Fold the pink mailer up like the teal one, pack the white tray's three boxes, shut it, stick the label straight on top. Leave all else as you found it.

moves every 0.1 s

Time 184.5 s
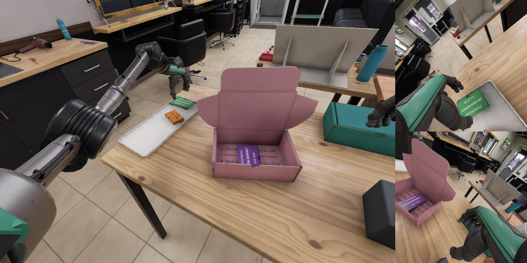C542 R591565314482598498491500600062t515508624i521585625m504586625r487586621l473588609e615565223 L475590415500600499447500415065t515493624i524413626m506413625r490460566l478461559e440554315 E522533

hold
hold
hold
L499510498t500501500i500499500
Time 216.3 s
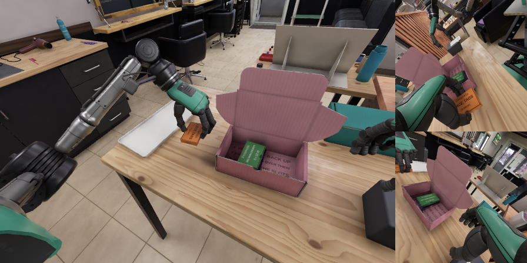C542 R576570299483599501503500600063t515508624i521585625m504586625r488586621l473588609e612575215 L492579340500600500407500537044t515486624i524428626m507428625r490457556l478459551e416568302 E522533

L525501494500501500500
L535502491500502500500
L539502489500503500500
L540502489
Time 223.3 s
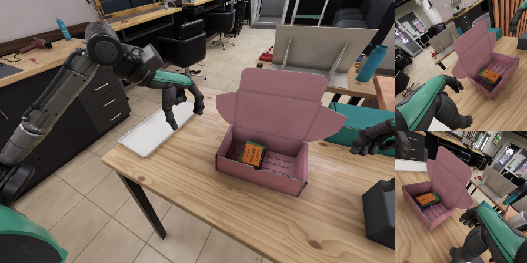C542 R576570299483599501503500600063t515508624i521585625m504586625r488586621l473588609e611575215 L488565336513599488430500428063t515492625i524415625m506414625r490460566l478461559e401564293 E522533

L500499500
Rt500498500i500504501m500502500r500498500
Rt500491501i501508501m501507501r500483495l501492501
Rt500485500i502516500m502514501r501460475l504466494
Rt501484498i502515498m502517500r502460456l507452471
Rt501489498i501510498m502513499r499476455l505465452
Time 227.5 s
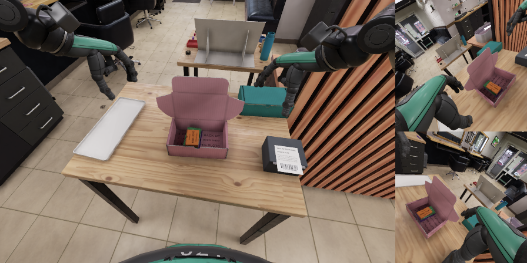C550 R546570339484599495468500595096t516487623i523606624m507606625r490540566l478539560e611568266 L452565342516598493460500408063t515492625i524415625m506414625r490460566l478461559e387561267 E501548

hold
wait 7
R499504504500503502500t499506501i500496501m500499500 L502505505499497498500i500502500m500501500
R499508509500507505500t499511501i500490501m500493500 L503510510499493495500t500494500i500508500m500507500
R498513514500511507500t500515501i500486501m500488500 L504516515499489493500t500489500i500513500m500512500
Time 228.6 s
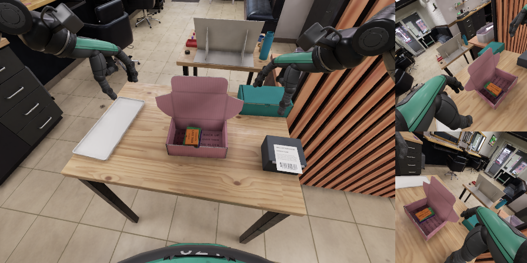C550 R545571341480598495472499596094t515494624i523600625m507604625r490540566l478539560e610569266 L452567344519598493464501407059t515491625i524418625m506416625r490460566l478461559e388562267 E501548

R498515516501513508500t500513500i500488500m500488500 L505519518500487492500t500489500i500512500m500512500
R498517517501515509500t500513500i500489500m500488500 L505522519500486491500t500490500i500507500m500511500
R499517518501515509500t500513500i500489500m500488500 L503522520499486491500t500491500i500504500m500505500
R500517518501515509500t500515500i501488500m500488500 L503522520499486491500t500497500i500503500m500504500
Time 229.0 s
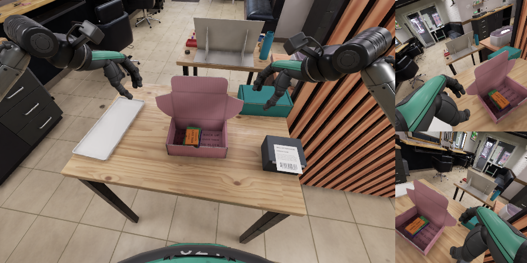C550 R544578348468595501493496600060t515511624i523584626m506587625r490540566l478539560e607574264 L454575352532595497483503401032t515477625i524430625m506431625r490460566l478461559e391568266 E501548

R501518518501515509500t500512500i501489500m500488500 L502522521500485491500i499500500m500501500
R502518518500516510500t500509500i500488500m500488500 L502523521500485491500t500496499i500502500m500504499r500500499
R501517518500515509500t500501500i500494500m500488500 L501523521499486491500t500498500i500501500m500501500r500501500
R499517520501514508500t500502500i500495500m500495500 L504521521500487492500t500496499m500501500r500500499
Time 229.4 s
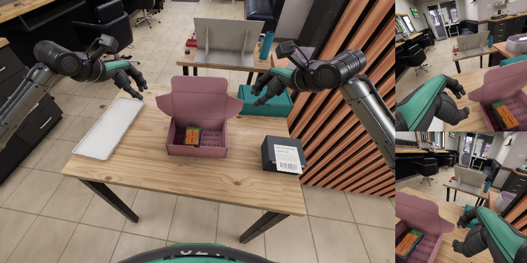C550 R544585356456589509515497599033t515523624i524570626m506572626r490540566l478539560e603580262 L456584362545589504505502400026t515474624i524432625m506434625r490460566l478461559e395574266 E501548

R496516521501512507500t500503500m500496500 L508518522500489493500t500501500m500499500r500500501
R492512520t500506499i499496499m500498499r500500499 L512513520500494496500t500501500m500499500
R489506517500502501500t500501500i500499500m500498500r499500500 L513507516
R492503510t500500501r500500501 L509503509
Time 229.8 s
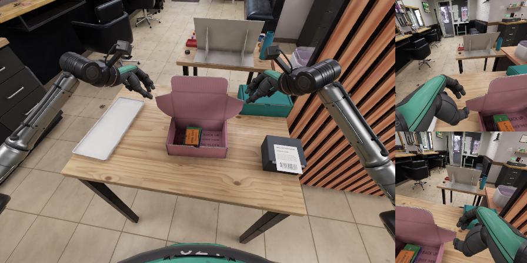C550 R541590365452586515526498597026t515527624i523567625m506568625r490540566l478539560e597583265 L460590370550586509515501401027t515474624i524432625m506432625r490460566l478461559e401578270 E501548

Rt500499500r500500501
hold
hold
hold
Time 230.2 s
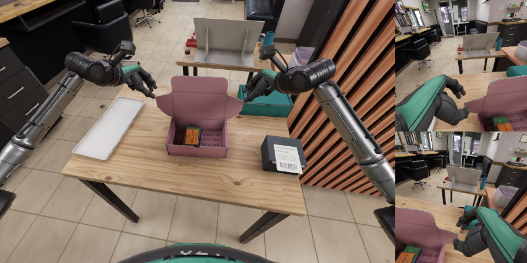C550 R540590365452586515526498597027t515526624i524568626m506567625r490540567l478539560e596583266 L461590371549586509515502401027t515474624i524432625m506432625r490460567l478461559e402578271 E501548

hold
R501499501
hold
hold
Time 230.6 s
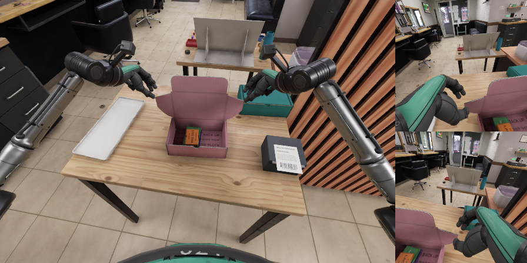C550 R540590366452586515526498597027t515526624i524568626m506567625r490540567l478539560e596583266 L461590371549586509515502401027t515474624i524432625m506432625r490460567l478461559e402578270 E501548

hold
R497505501 L503505500
R494511503t500502501i500497500m500497500 L507511501t500498500i500502500m500502500
R492516504t500502500i500498500m500498500r500500499 L509515502t500497500i500501500m500501500r500500499
R491516503t501508499i499495499m500496499r500500498l501500498 L509515502t501492498i500503499m500503499r500500497l501499498
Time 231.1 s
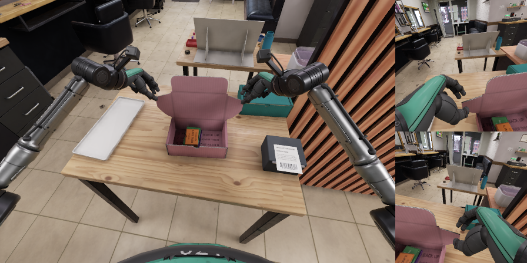C550 R538594367452586515526498597024t515527625i524566626m506566625r490540566l478539560e595584266 L463594371549586509515502401025t515473624i524433625m506434625r490460566l478461559e404579270 E501548

R492514502t500504500i500495500m500495500r500500499l501500500 L509513501t500497500i500504500m500504500r500500499l501500500
R494510502t500503500i500495500m500495500r500500501l500500501 L507511501t500497501r500500501
R496506501t500502500i500496500m500495500r500500501l500500501 L504507500i500503501m500503501
R497503500t500504500i500495500m500495500 L502503500t500497500i500504500m500504500l500500501
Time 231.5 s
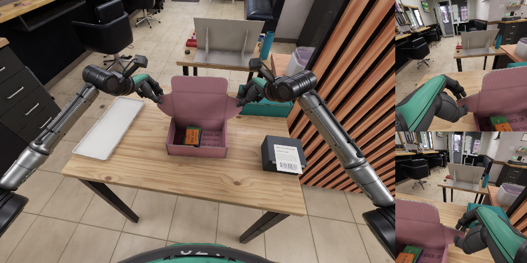C550 R536599368452586515526498597013t515532624i524560625m506560625r490540566l479539560e593586266 L466599372549586509515502401016t515468625i524437625m506438625r490460566l479461559e406581270 E501548

R499501500i500495500m500495500 Lt500495500i500505500m500505500
Rt500503500i500495500m500495500 L500500500t500495500i500505500m500505500
Rt500504500i500494500m500495500 Lt500495500i500505500m500505500
Ri500495500m500495500 Lt500495500i500505500m500505500
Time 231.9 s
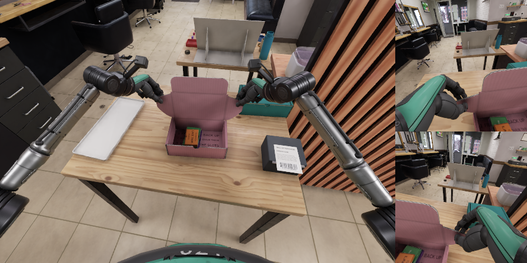C550 R535599368452586515526498597003t516536624i524554626m506554626r490540566l479539560e592586266 L466599372549586509515502401005t516463625i524443626m506443625r490460566l479461560e406581270 E501548

Rt500501500i500497500m500499500 Lt499495500i500505500m500505500
Rt500507497i499497498m499496497r500500499l500500499 Lt500498499i500502499m500501499
Rt501515495i498494497m499493496r500500497l501500497 Lt501491496i499503498m500504497r500500498l500500499
Rt502519493i498493496m499491495 Lt502483493i498506497m499508495r500500497l501500497
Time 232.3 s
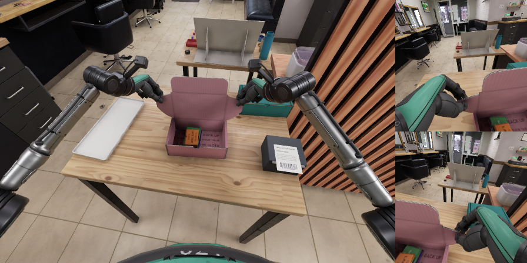C550 R535599368452586515526498597000t515537624i523550625m506553625r490540565l479539558e592586266 L466599372549586509515502401000t515461624i524447625m506445625r490460566l479461560e406581270 E501548

Rt502518493r500500497l501501497 Lt502480492i498507497m499510495r500500497
Rt502518493i498492497m499490495r500500497 Lt502482493r500500497l501499497
Rr500500497l500500498 Li498508497r500500497
R500499499500502500500r500500497l500500498 L500499500500499500500r500500497l500500498
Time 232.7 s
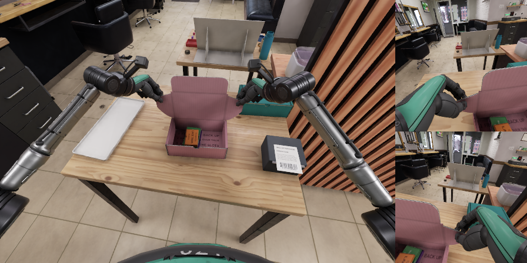C550 R535599368452586515526498597000t515539624i524550625m506553625r490540561l479540555e592586266 L466599372549586509515502401000t515459624i523447625m506445625r490460562l479460556e406581270 E501548

R500499497498507501500 L500499498497494500500r500500497l500500498
R500499494495513501500m500490495r500501497l500501498 L500499496495488499500
R498499492495517501500 L501499493495484499500i499507497r500499497l500499498
R496499491495519501500 L501499491495482499500
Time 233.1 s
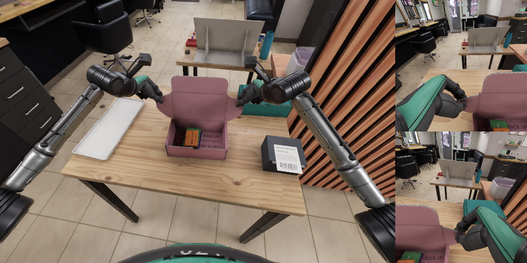C550 R535599366453587518541503591000t515538624i524550625m506553626r490541558l479540553e589588266 L466599370549587512529497404000t515460624i523448625m506445625r490460559l479460553e408583270 E501548

R495499490496519502500m499489494r500501499l500501499 L503499490495481499500
R494499490496519502500 L505499490495481499500m499511495r500499499l500499499
R493499491496519503500 L507499490496481498500
R491499492496519503500t504518493r499501499l500501499e482504506 L508500490496481498500
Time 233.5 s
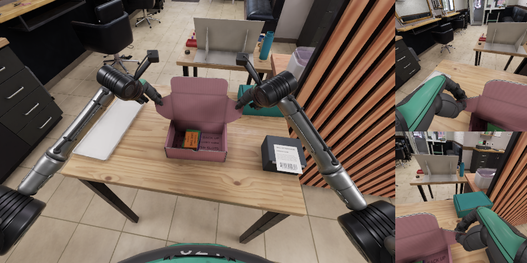C550 R534599362457587526565509576000t514539624i523549625m507554626r490541557l478541552e583591266 L467599367546587520554491416000t514459624i523448624m506444625r490459557l478459552e412586270 E501548

R490500492497519503500e481504507 L509500491496481497500m499512494r499499499l500499499
R489500493497519503500e479504507 L510500491496481497500e517505506
R488500494497519504500e477504508 L511500492496482497500
R488499495497519504500 L511500493496482497500
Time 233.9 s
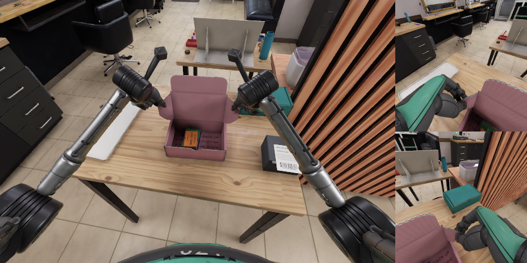C550 R531599360462586534582515554000t515539624i524550625m507553625r490542556l478542551e575593269 L469599364542586528574485435000t515459624i523447625m505446624r490458556l478458551e419588272 E501548

R488500496497519504500 L511501494496481496500m501509496r500499499
R488500496498518504500e481498510 L512501495497482496500
R487500496499515503500e489495510 L513501495498485497500
R487501496500511503500e491496507 L513501495499489497500
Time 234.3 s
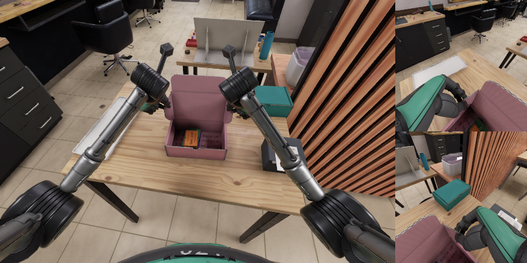C550 R527599358467585541593521531000t516538624i524551625m507551624r490542556l478542551e568592273 L473599362538585536588479457000t516460624i524446625m507447624r490457556l478458551e428590274 E501548

R486502496502506502500i497491496m499492496r500501499 L514502494501494498500
R486503495503501501500 L514504492503498499500
R486505493505499500500 L513506490506501499500
R487508490508498500500 L512509488508502499500
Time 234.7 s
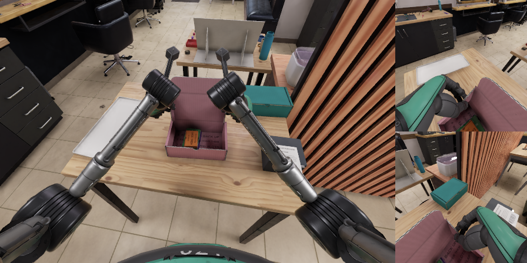C550 R523599357469583547594520526000t517537624i523554626m507551624r490543556l478542551e565593272 L477599360536583543590480462000t518460624i524444626m507446625r490457556l478458551e430592272 E501548

R489513486511498499500 L510513484510502499500
R491516483512498499500e509514472 L508517482511503498500t498482492m498507496
R493520483512497500500t498519492m499494497e511513470 L506520482512503498500
R494522484512497500500 L504522483512503498500
